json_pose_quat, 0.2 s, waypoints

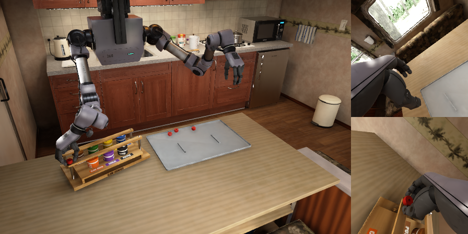R 549 -378 964, -1 0 -100, 9 -100 0, 23, tips 15 28 124, 22 67 126, 5 65 125, -12 43 55, -28 40 51. L 539 459 1214, 0 0 -100, -100 -1 0, 66, tips 15 -6 125, 24 -88 125, 5 -87 126, -11 -40 66, -27 -38 59. Base. Camera 1556 -330 1673, -80 37 -48, 42 91 1
{"right": {"position": [0.549, -0.378, 0.964], "rotation": [0.001, 0.999, 0.047, -0.003], "gripper": 0.023, "thumb": [0.015, 0.028, 0.124], "index": [0.022, 0.067, 0.126], "middle": [0.005, 0.065, 0.125], "ring": [-0.012, 0.043, 0.055], "little": [-0.028, 0.040, 0.051]}, "left": {"position": [0.539, 0.459, 1.214], "rotation": [0.002, -0.710, 0.704, 0.001], "gripper": 0.066, "thumb": [0.015, -0.006, 0.125], "index": [0.024, -0.088, 0.125], "middle": [0.005, -0.087, 0.126], "ring": [-0.011, -0.040, 0.066], "little": [-0.027, -0.038, 0.059]}, "base": [0.000, 0.000, 0.000]}

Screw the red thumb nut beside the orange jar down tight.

{"right": {"rotation": [0.002, 0.966, 0.258, -0.003], "gripper": 0.032, "thumb": [0.015, 0.023, 0.124], "index": [0.022, 0.072, 0.125], "middle": [0.005, 0.071, 0.125], "ring": [-0.012, 0.042, 0.060], "little": [-0.028, 0.039, 0.055]}, "left": {"thumb": [0.015, -0.006, 0.124], "index": [0.025, -0.088, 0.125], "middle": [0.005, -0.088, 0.125], "ring": [-0.012, -0.040, 0.065]}}
